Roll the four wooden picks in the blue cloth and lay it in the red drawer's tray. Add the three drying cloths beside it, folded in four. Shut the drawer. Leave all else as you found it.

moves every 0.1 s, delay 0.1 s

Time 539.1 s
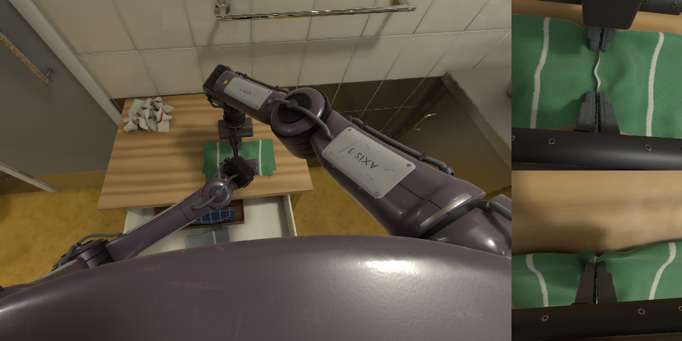C562 R483666363501600493599500512002e520569309 L486664344493582556599499512003e419616257

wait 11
L500506499
hold
L500505498
hold
hold
R502500497 L500503498499500500497
R502497497500500501500 L500500498
R503492496499500501500e515489511 L500495497498500500500
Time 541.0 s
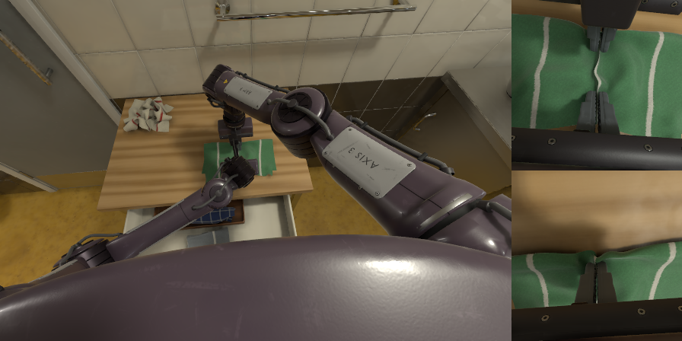C562 R483665362501600493599500512002e522568310 L486664344494583556599499513003e420616256

R503486496498500502500e515487510 L500490497498501500504
R502483495498500502500 L501485496498501500500
R502482494498500502500 L501484496
R502482494498500502500 L501483495499499500500
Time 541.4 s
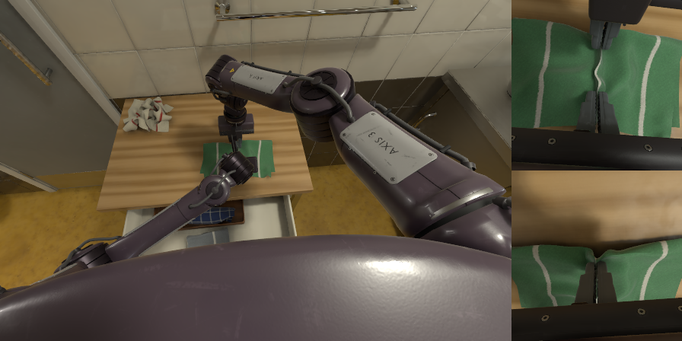C562 R483659361498600490599503512002e529562314 L486659342494584553599499512003e420617254

R503483494498500502500 L501484495498500499500
R502482494498500502500 L502483495498500499500
R502482493498500502500 L501483495
R502481494498500502500 L500482495498500500500
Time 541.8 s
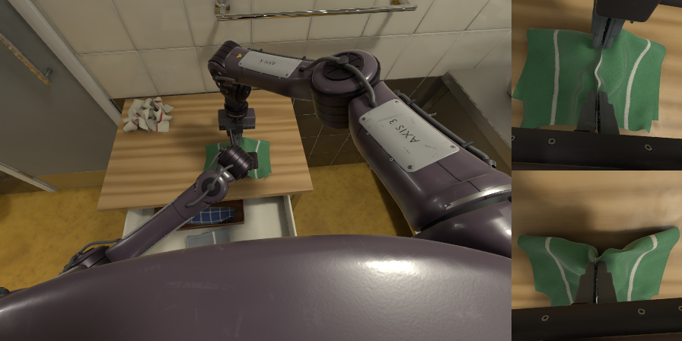C562 R484651359495599488599506512002e536558317 L486651340495586551599498512002e421618253

R502482494497500503500e509488502 L501482494498500499500
R502481492497500503500e510486503 L502482493498500498500
R502481491497500503500e510488503 L501482493498500498500
R502481491497500503500e509487503 L501482491498500498500
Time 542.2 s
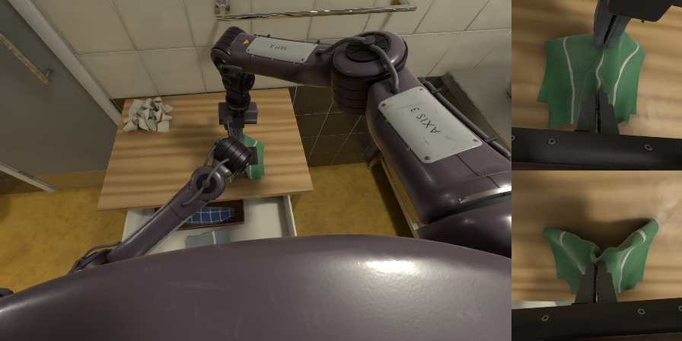C562 R484643356491598484599511512002e542552319 L486643338498588548599496512002e425619250

R502481491497499502500e507486502 L502481491498500498500
R502480489497499502500e508488501 L502480491498500498500e512505497
R502480489497500503500e511488501 L501480490498500498500
R501480489497500503500e508485500 L502479490498500498500
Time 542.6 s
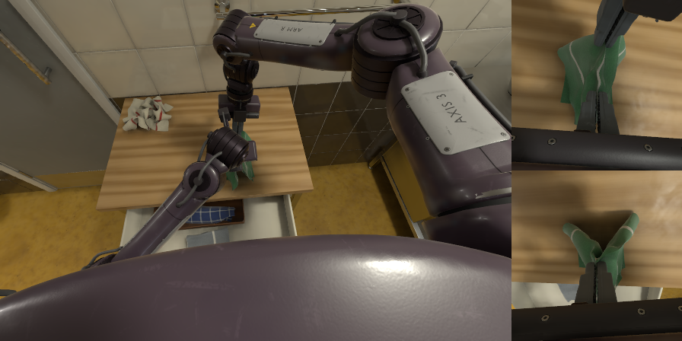C562 R485634353487597479598516512002e548545319 L487635334501589546599493512002e429621248

R502481487497499503500e510489500 L502481489498500498500
R502481489497500503500e511491500 L502481489498500498500
R502483490497500502500 L501483491
R501487491498499501500 L501487493499500499500
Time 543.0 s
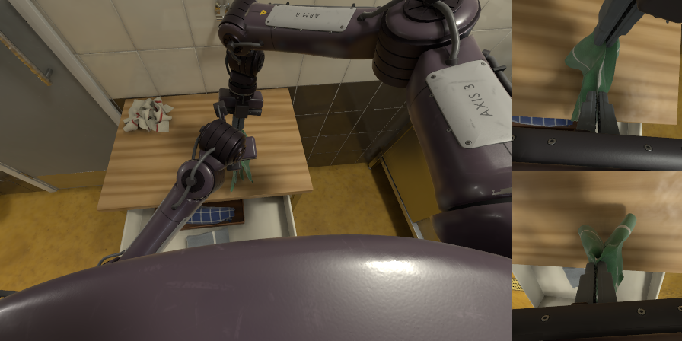C562 R485626348484595475597520512002e553540320 L487626330503590543599491512002e432622248

R500490494499500501500 L501490494499500499500
R500495496499500501500 L500495496
hold
hold
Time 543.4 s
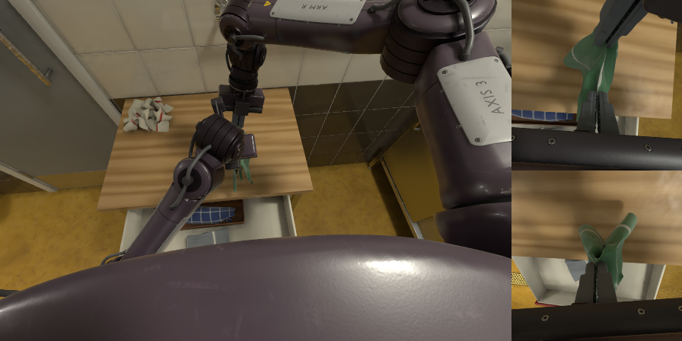C562 R485624347483595474597521512002e554539320 L487624328504590542599490512002e433622248

hold
hold
hold
R499500499
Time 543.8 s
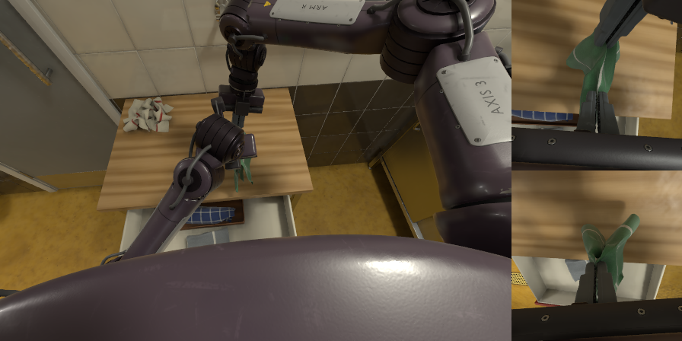C562 R485624347483595474597521512002e554539319 L487624328504590542599490512002e433622248

hold
hold
hold
hold
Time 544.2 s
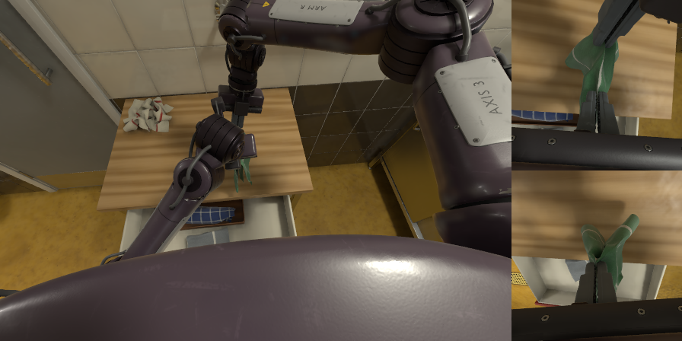C562 R485624347483595473597521512002e554540319 L487624328504590542599490512002e433622248

hold
hold
hold
hold
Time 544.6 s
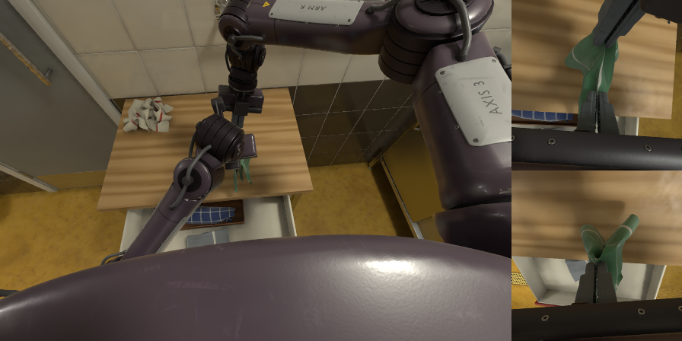C562 R485624347483595474597521512002e554540319 L487624328504590542599490512002e433622248

hold
B493500500
B480500501
B466499501
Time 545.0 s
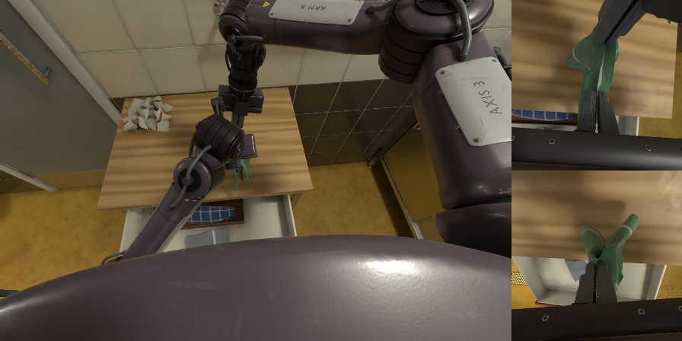C562 R485625346483595473597521512002e554539317 L487624327504591542599490512002e433621246

B454499501
B446499502
B442499502
B444499502
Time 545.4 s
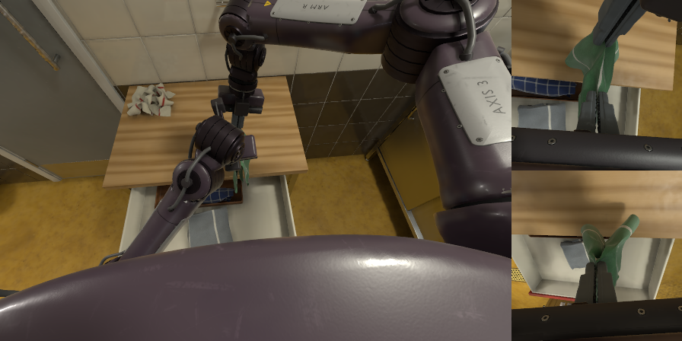C562 R485623346483595474597521512002e554539323 L487624328504590543599490512002e432622252

B449499502
B458499502
B470500501
B484500500
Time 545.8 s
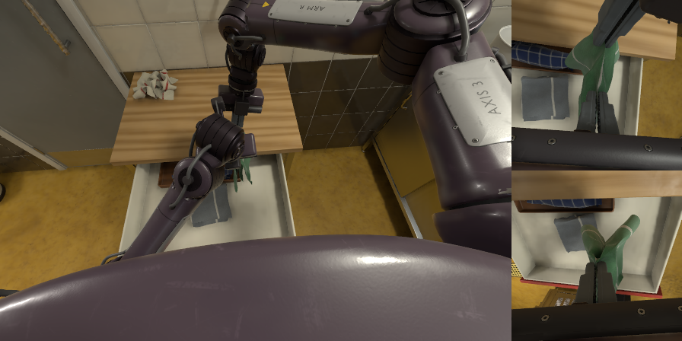C561 R485624348483595474597521512002e553540321 L487624330504590543599490512002e433622250

hold
hold
hold
hold
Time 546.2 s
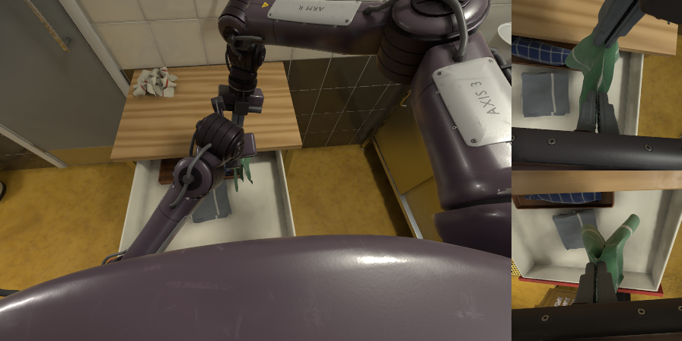C562 R485625347483595473597521512002e553540319 L487624329504591542599490512002e433622248

hold
hold
hold
hold
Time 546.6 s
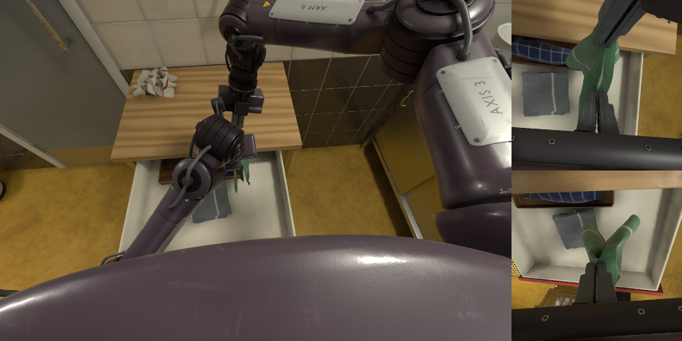C562 R485624347483595474597521512002e554540320 L487624329504590543599490512002e433622249

hold
hold
R505499497 L505499497
R510499495e509497500 L510500495
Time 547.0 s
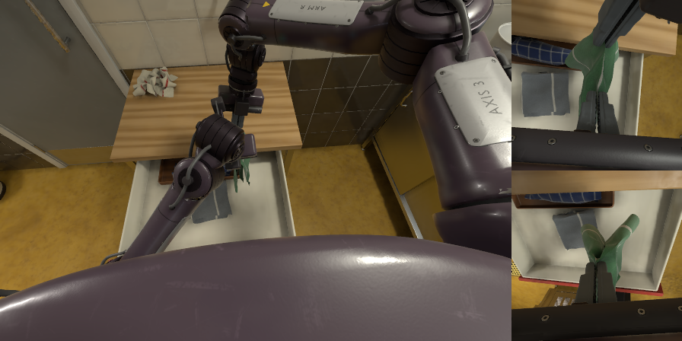C562 R486624347483595474597521512002e555540319 L488624328504590542599490512002e433622249

R516500494e513494499 L515501494499500500500
R520502494499500500500e515496499 L519502493
R522504493e518501499 L523503492499501500500
R523506492499500500500e519501498 L524504492499501499500
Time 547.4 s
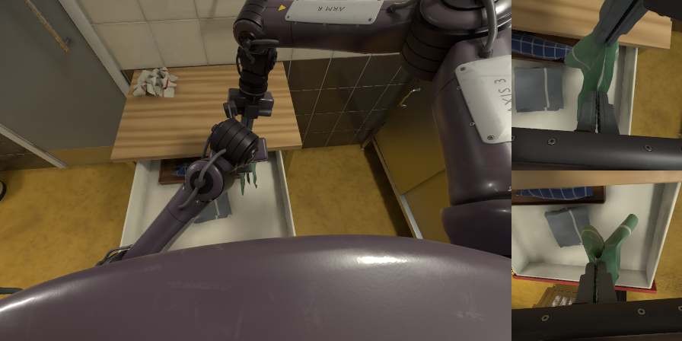C562 R494626345483595473597521512002e563538319 L496626326504591541599490511002e434621252

R523507492498500500500 L522506493498500499500
R521507493 L520507493
R519508494 L519508493499501499500
R517509495499500499500 L517509494499501499500
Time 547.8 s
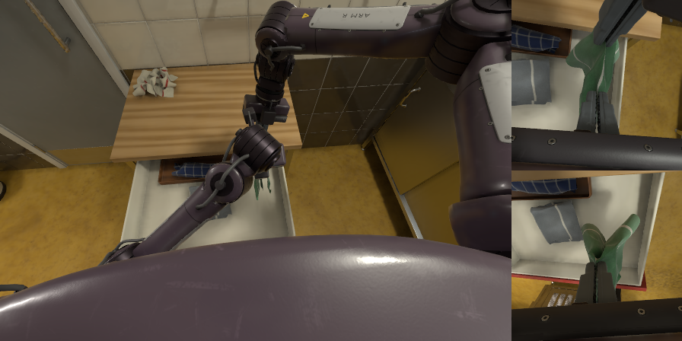C562 R503629342483594471597521511002e571539318 L505628323505592539599490511002e437620255

R515510495 L516510495498500499500
R514512495499500499500 L515511495
R514514495 L513513495499500500500
R513515496 L512515496499500500500
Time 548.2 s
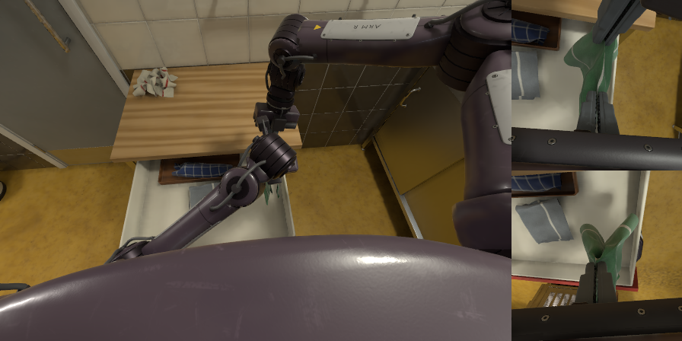C562 R510635341484594470597520511002e575542317 L512634322505593537599490512002e440620256

R512517496499499499500 L513517496499501499500
R512520496 L512520496499501499500
R510522497500500499500 L510522497499500500500
R509523498500500499500 L509523497498500500500
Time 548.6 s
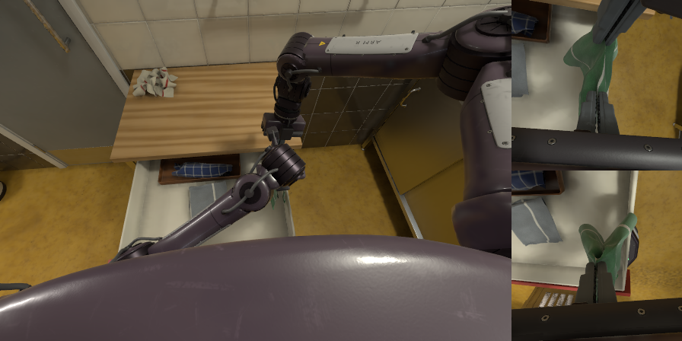C562 R515644340485594468598519511002e577546317 L518643321506593535599490511002e442621256

R507521498500500499500 L507522497
R506520497500500499500 L505520497
R504516498500500499500 L503516498
R502511499 L502511499499500499500
